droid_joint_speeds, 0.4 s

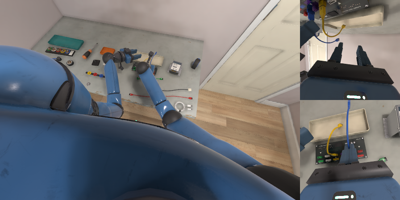R joints -50 34 70 -29 -72 -136, 588 222 54, 68 8 -73, 12 -99 0, 4. L joints 31 13 100 56 -73 -62, 626 333 110, 81 -44 -38, 51 86 9, 44. Torso joints 573. Camera 85 22 694, 37 14 -92, 37 -93 0

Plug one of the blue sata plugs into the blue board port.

[0.00, 0.00, 0.03, 0.01, -0.02, -0.01, 1.00, 0.00, 0.00, 0.00, 0.00, 0.00, 0.00, 0.53, 0.001]
